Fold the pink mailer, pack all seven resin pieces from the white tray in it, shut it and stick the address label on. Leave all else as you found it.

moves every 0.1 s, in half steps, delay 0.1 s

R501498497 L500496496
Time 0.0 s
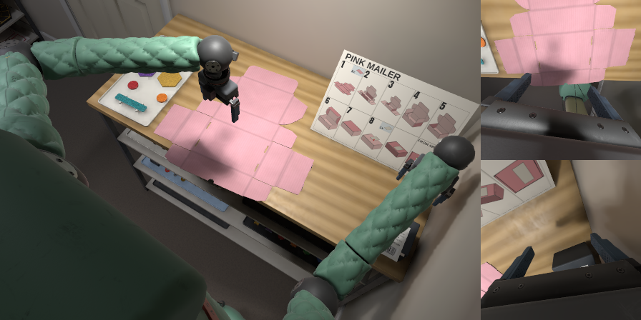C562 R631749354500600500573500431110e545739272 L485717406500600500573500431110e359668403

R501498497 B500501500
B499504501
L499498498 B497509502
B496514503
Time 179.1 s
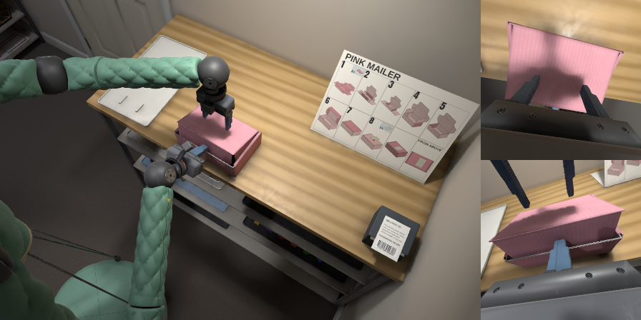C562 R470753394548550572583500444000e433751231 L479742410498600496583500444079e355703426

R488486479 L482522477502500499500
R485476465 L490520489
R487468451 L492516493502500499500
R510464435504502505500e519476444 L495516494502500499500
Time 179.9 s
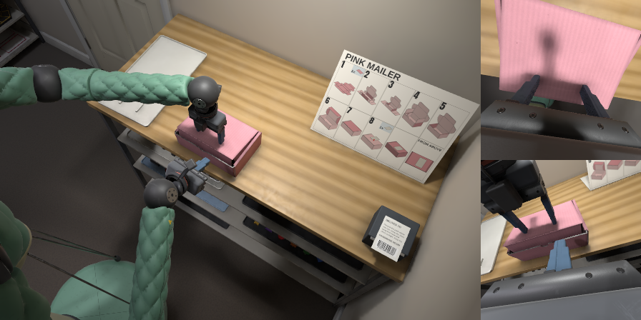C562 R476744374546548574581511443006e436743211 L475750403500600500583500444079e351709424

R592490424528508531497 L496514497502502499500
R596496424530510530500 L496514500503500496500
R595496425529510528500 L496514500
R597498426529510528500e536436438 L496512500502500499500
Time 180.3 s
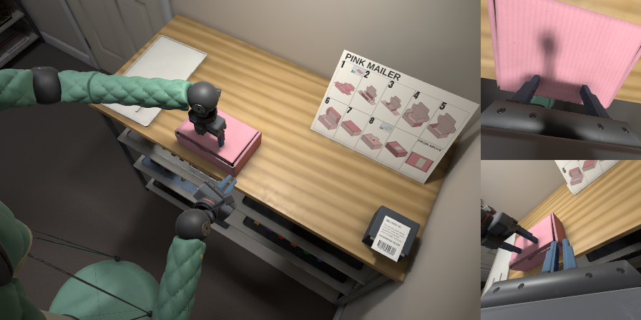C562 R496742357541542581572540443010e440730191 L474754403501600502583500444079e349710423

R599498425530510530504 L497512499502500499500
R597500426528510531500 L497508499502500499500
R599500425529510532500
R601498424531510532500
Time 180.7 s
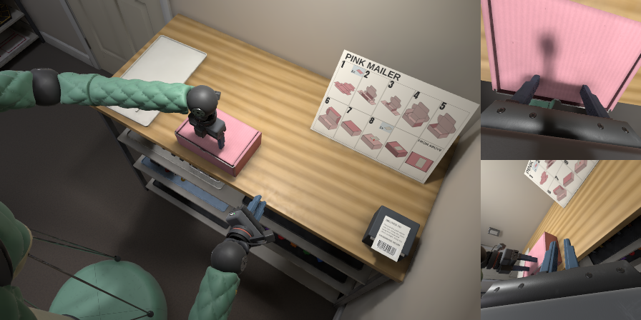C562 R517742342538533586556566450014e448715177 L474756403502600503583500444079e349711423

R601498424530510530505 L496496500500500500493
R600500422530510530500 L498486501498500501500
R600498422530510530500 L500474504498500501487
R597498426528510531500e589396499 L504460509496500502500
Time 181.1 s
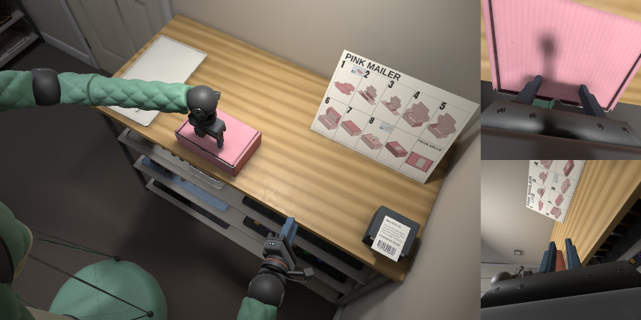C562 R539743325538522590534587465019e463693168 L474756403502600503583500444072e349711423

R601498424529510532505 L512454514495500503491
R598498423530510530500 L519456520494500505500
R601500424529510528500 L527462523495500504490
R602510430522508523500 L531466527495500503500
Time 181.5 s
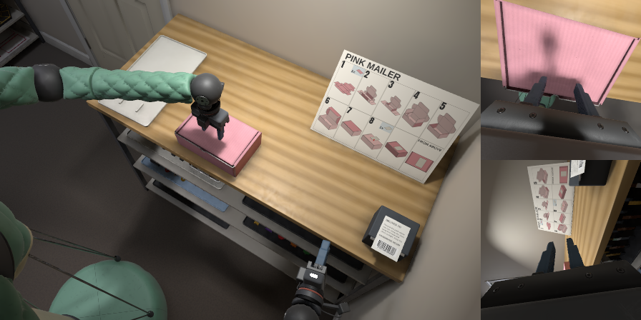C562 R561743309540511591511598483024e479671168 L477748406499600499583500444054e353707424

R598520441515506517500 L532468529495500503491e548464499
R584530461509504509500e559494556 L528472524495500503500e546466498
R572538478e554512560 L524474522496500502500
R557536490 L518480518496500502500
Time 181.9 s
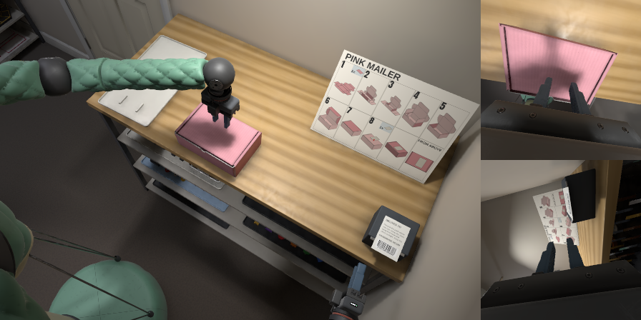C562 R584749297543504590497600496024e494664178 L485741412497600495583500444035e361700425

R543528492 L513482514
R526518494 L506486508498500501500
R507508496 L501492502
hold
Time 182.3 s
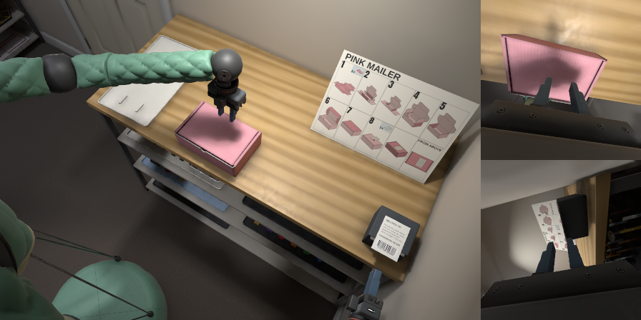C562 R593755295543504590498600496024e497667183 L488739415495600493583500444035e364698424

R495496498
hold
hold
hold
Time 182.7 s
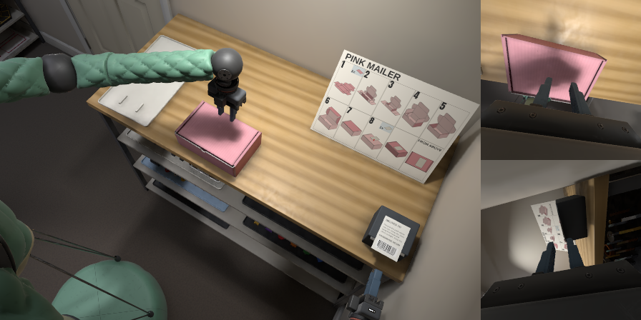C562 R593755295543505590497600496024e497668183 L488739415495600493583500444035e364698424

R496494497
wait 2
L496496500
R495494498
R495494498500500500503
R500496504
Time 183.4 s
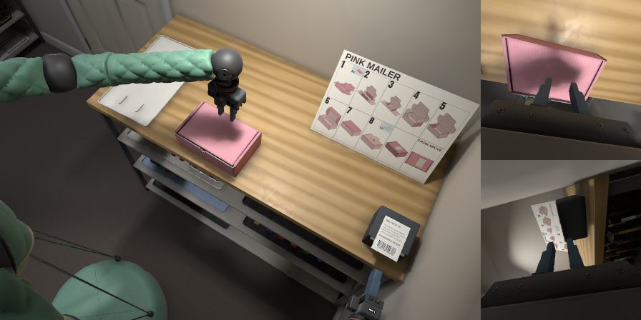C562 R593755295543505590497600496024e497668183 L488739415495600493583500444035e364698424

R504498513500500500494
R511500528
R518500540
R520500546
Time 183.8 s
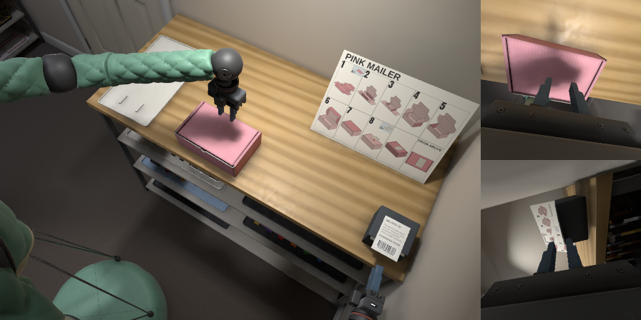C562 R596756301543505590497600496021e498672187 L488739415495600493583500444035e364698424

R518498545
R513496536
R508496525
R503496514
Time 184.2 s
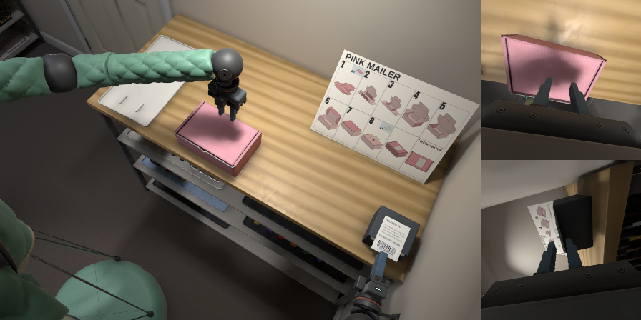C562 R600757309543505590497600496021e500676191 L489739415495600493583500444035e364698424

R499496507
hold
hold
R496494497500500500480
hold
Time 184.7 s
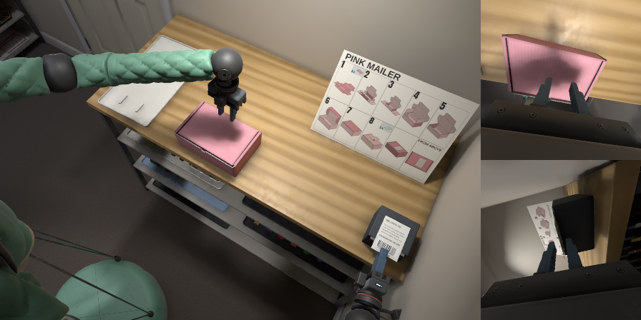C562 R601757311543505590497600496021e500678193 L488739415495600493583500444035e364698424

hold
hold
hold
hold
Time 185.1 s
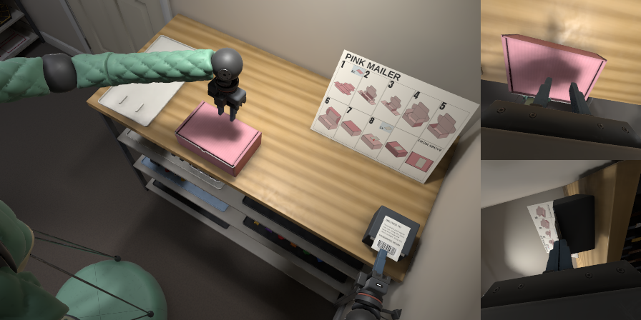C562 R601757310543505590497600496000e500678193 L488739415495600493583500444035e364698424

R494494496
R492490493
R489484487
R485478483
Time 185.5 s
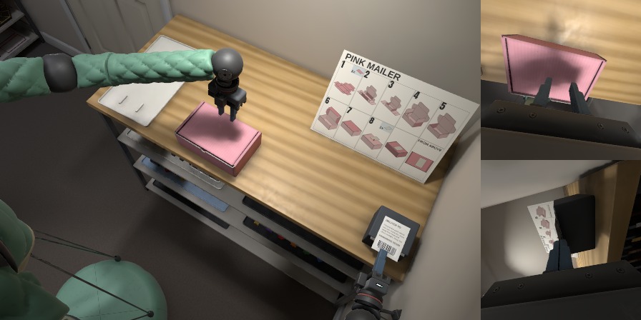C562 R600756310543505590497600496000e500677192 L489739415495600493583500444035e364698424

R484474481
R484474481
R485470478
R481466476
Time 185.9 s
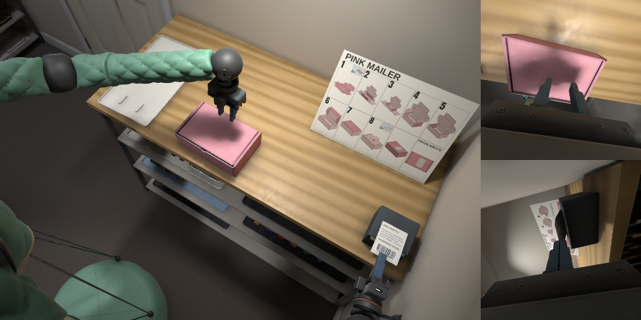C562 R598752306543505590497600496000e500672189 L488739415495600493583500444035e364698424

R476458474
R469454477
R453460499
R436468525
